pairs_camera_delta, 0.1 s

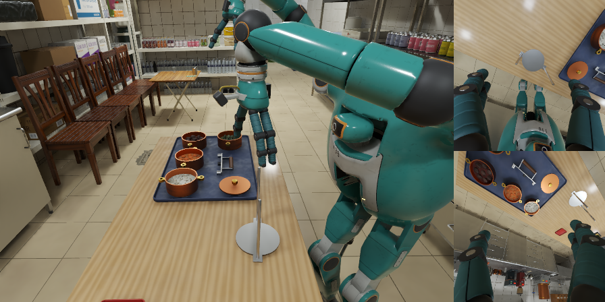R -7 -369 939, -27 94 21, 65 34 -68, 126, tips 0 -75 146, 12 74 147, -12 74 147. L 54 -15 604, 3 89 46, -38 -42 83, 126, tips 0 75 145, 12 -74 147, -12 -74 147. Base. Camera 593, -3 -89 -46

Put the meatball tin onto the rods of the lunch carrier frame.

R: position x=-47 y=-25 z=+59 rotation rx=+0.9 ry=-7.1 rz=+2.8 thumb thumb_x=+0 thumb_y=+0 thumb_z=+0 index index_x=+0 index_y=+0 index_z=+0 middle middle_x=+0 middle_y=+0 middle_z=+0 | L: position x=+0 y=-1 z=+0 rotation rx=+0.0 ry=+0.0 rz=+0.1
